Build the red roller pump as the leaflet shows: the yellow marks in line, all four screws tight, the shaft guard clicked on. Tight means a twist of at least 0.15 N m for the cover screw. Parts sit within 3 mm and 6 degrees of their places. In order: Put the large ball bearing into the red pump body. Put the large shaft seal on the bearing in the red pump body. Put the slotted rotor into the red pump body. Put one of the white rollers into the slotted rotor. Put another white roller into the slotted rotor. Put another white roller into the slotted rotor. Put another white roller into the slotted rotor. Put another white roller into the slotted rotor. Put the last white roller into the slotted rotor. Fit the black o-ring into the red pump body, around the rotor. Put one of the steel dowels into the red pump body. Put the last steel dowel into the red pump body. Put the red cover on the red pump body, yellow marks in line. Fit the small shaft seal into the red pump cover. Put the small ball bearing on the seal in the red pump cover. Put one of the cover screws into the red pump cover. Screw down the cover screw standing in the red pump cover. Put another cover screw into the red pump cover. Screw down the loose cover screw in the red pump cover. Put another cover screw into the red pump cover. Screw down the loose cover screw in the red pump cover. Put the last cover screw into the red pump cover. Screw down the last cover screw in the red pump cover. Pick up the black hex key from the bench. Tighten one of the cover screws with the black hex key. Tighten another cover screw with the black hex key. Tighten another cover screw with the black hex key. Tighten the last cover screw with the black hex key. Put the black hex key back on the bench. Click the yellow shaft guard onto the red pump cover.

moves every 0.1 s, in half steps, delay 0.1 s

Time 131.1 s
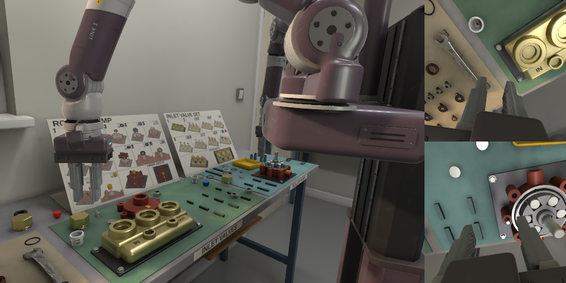C511 R558564518501600500561499579062e562441496 L438556373500600500599499515024e474439368

R382506488 L494498463498490502500
R384508476499500504500
R389508463 L503498494
R396506446
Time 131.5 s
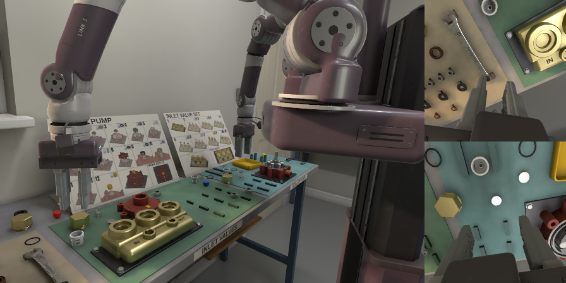C511 R537565517502600500562499579062e547442494 L437556366500600500598500521024e474439363

R402508433e441512455 Le498502500
R410508422
R417508413
R425506406
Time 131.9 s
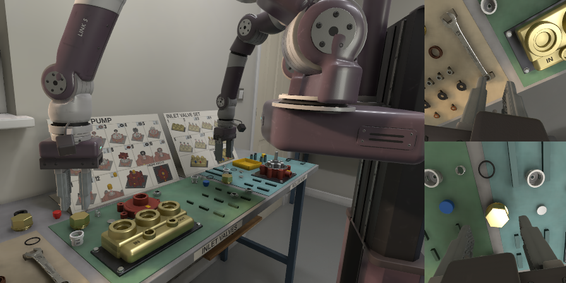C511 R514567502502600501562498579062e533444485 L437556366500600499598500521024e474439363

R429506403
R434506400
R436508398497500504500
R434508400
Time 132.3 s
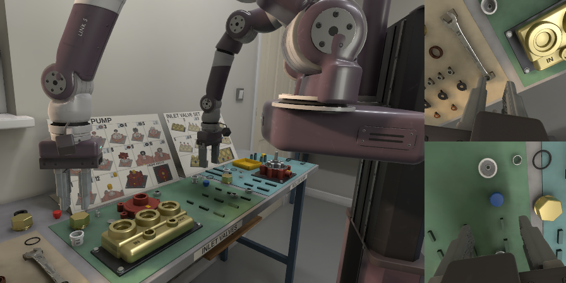C511 R499568483502600501562498579062e523445473 L437556366500600499598500521024e474439363

R429506405
R424504408
R420504411
R419504413
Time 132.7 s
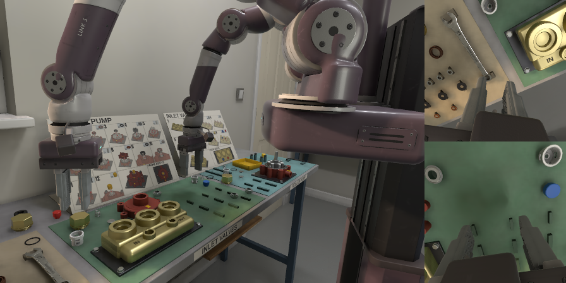C511 R484569464501600501562498579062e514449460 L437556366500600499598500521024e474439363

R419504415
R417504415
R417504417
R418502419
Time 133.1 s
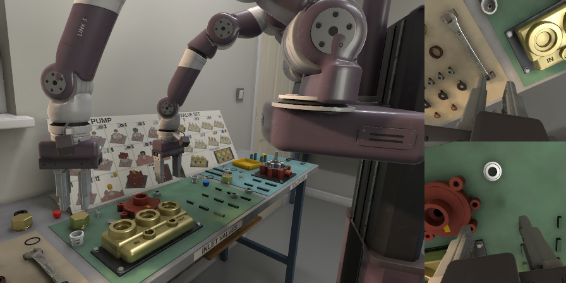C511 R468570449501600501562499579062e506455449 L437556366500600500598500521024e474439363

R424502422
R443502440
R462502459
R483500481
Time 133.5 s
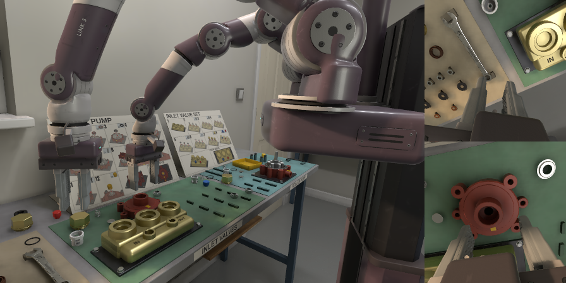C511 R453571434501600501562499579062e500463440 L437556366500600500598500521024e474439363

R495500493
hold
hold
hold
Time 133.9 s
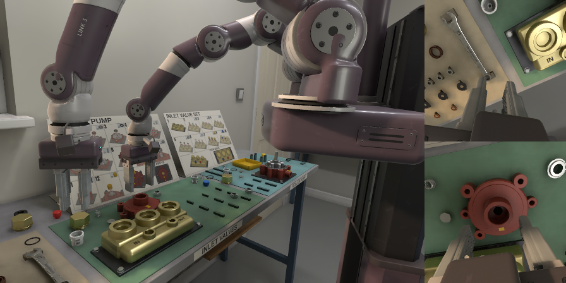C511 R450572432501600500561499579062e499465439 L437556366500600500598500521024e474439363

hold
R503498505 L502496502
L503496505
R503498505
hold
L502498500
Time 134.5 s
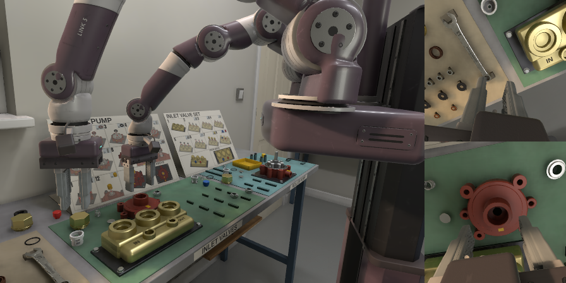C511 R450571432501600500561500579062e499465439 L437556366500600500598500521024e474438363

hold
R504504501
R508516501
R510528502
R508536501
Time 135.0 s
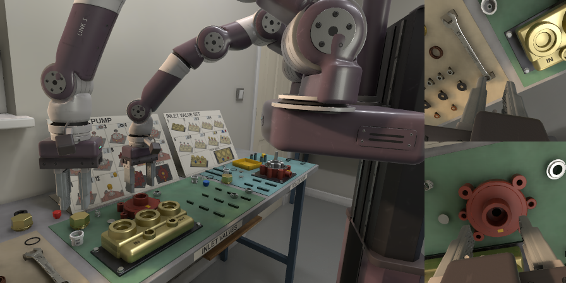C511 R450573432501600500562499579062e499466439 L437556366500600500598500521024e474438363

R508538501500500502500
R504530501
R504520501
hold
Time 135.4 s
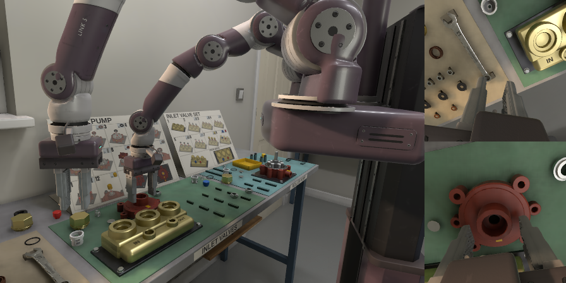C511 R451581432500600500562500579062e498472439 L437556366500600500598500521024e474438363

hold
hold
R502498502500500500460
R502498502500500500460
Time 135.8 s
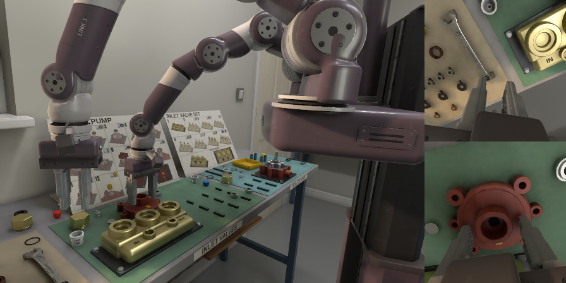C511 R452582432500600500561500579062e498473439 L437556366500600500598500521024e474438363

R502498500500500500460
R502498500500500500490
R502498500500500500490
R502498500500500500490
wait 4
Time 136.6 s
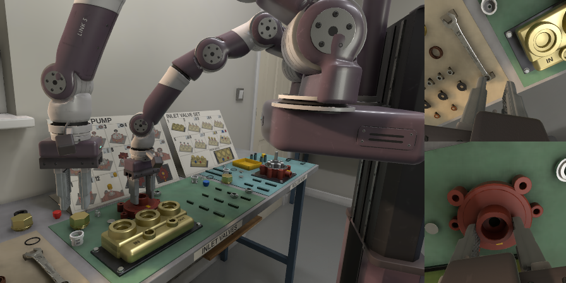C511 R451582432500600500561500579046e498473439 L437556366500600500598500521024e474438363

R502482502
R502462502
R500428502
R508400503e521430506
R520392516e530416513 Le500502502
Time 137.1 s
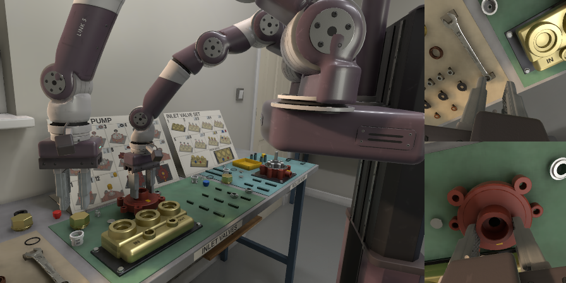C511 R451577433500600500562500579046e499467439 L437556366500600500598500521024e474438363

R535402534e533414522 Le502504500
R555432556e535424532 Le504504501
R571460573
R580482580 L502498502500500500500
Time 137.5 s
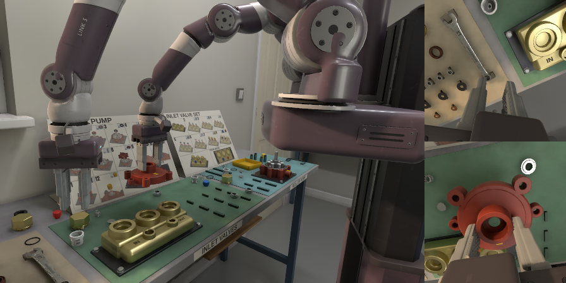C511 R458556439499600500562500579046e507449443 L437556366500600500598500521024e474439363

R581488583
R581490583
R583492583
R584492581
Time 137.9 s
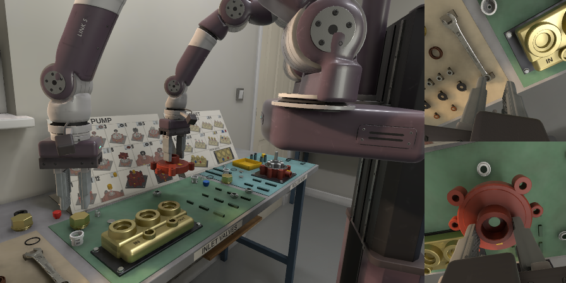C511 R474554455500600500561501579046e516440452 L437556366500600500598500521024e474439363

R582492581
R579492584
R574492588
R572490591
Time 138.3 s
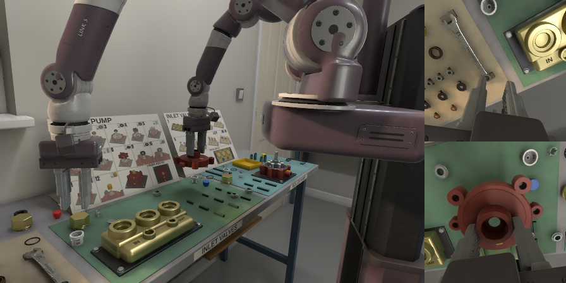C511 R491553472500600499562501579046e524435462 L437556366500600500598500521024e474439363

R565488594
R563488596
R565490596
R572488591
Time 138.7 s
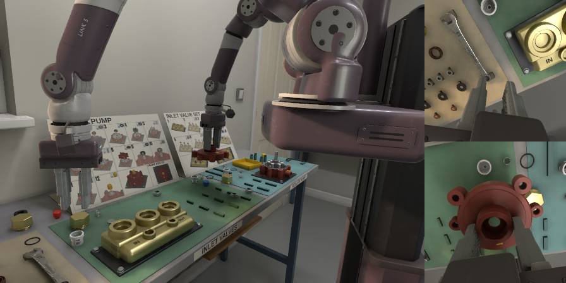C511 R503552488500600499561501579046e532433473 L437556366500600500598500521024e474439363

R579488584e548496541
R587488576e551496535
R592488568504500499500e551496533
R595488561e552494529
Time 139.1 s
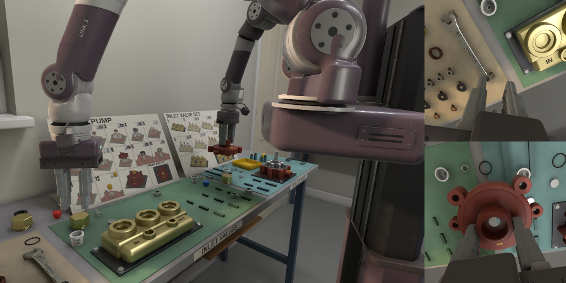C511 R518551506499600499561501579046e542432482 L437556366500600500598500521024e475439363

R600490554e553496525
R607488540e556496518
R611486529e559492510
R613488517e558494506
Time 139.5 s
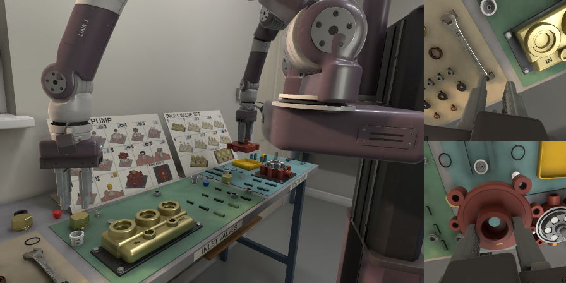C511 R540549519499600500561501579046e553431487 L437556367500600500598500521024e474439363

R613490513e558494504
R612492511e556498503
R604494509
R570508508
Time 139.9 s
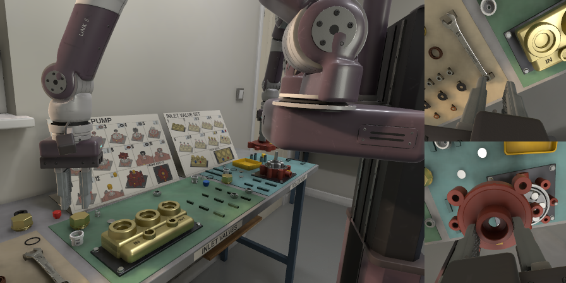C511 R560548522499600500561501579046e566430488 L437556366500600500598500521024e474439363

R534520504
R510518500
hold
hold
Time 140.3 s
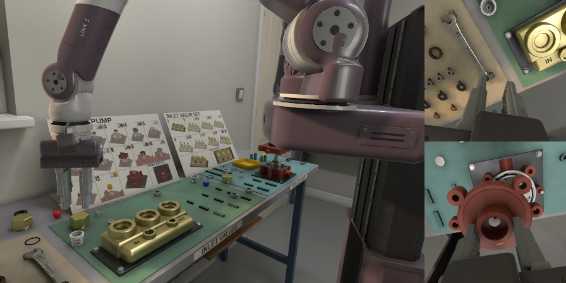C511 R572551523499600500562500579046e571432490 L437556367500600500598500521024e474439363

hold
hold
hold
R501496496
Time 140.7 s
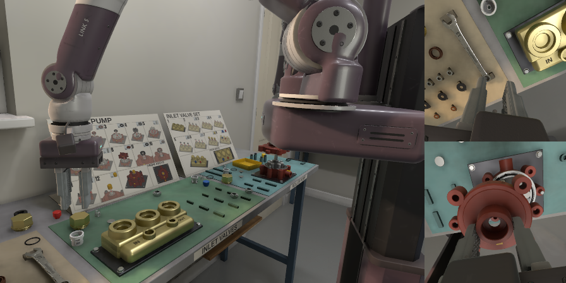C511 R572551523500600500562500579046e571432490 L437556366500600500598500521024e474439363

hold
hold
hold
R509496508
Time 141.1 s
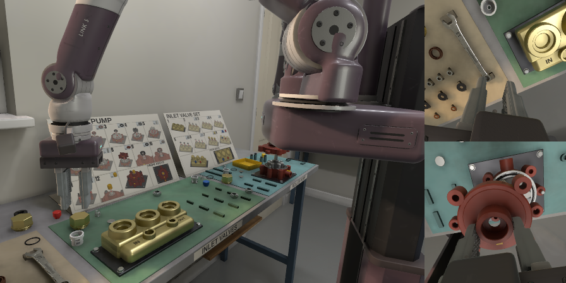C511 R572551523500600500561500579046e571432490 L437556367500600500598500521024e474439363

R517498517
R521500522
R521500522
R521500522
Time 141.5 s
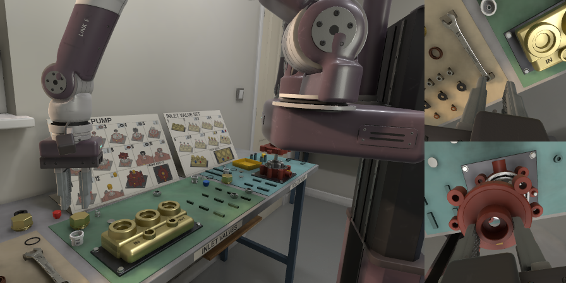C511 R575552526499600500561500579046e572434492 L437556367500600500598500521024e474439363

R519498521
R512498512
R504502503
R501520496
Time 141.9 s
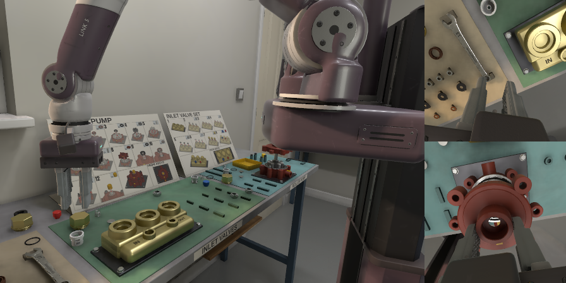C511 R578553531499600500561500579046e574435495 L437556367500600500598500521024e474439363

R501536496
R503536496
R502526500
R502524498
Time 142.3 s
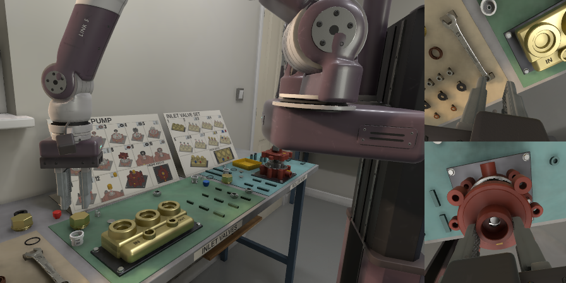C511 R578560530500600500561500579046e574440498 L437556367500600500598500521024e474439363

R501526496
R501522496
R500514498
R502508498
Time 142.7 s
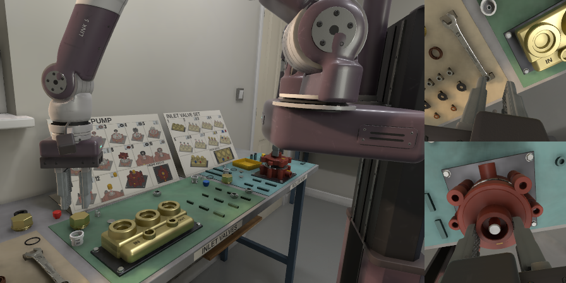C511 R578566531500600500561500579046e575445500 L437556367500600500598500521024e474439363

R503506496
R503502496
hold
hold
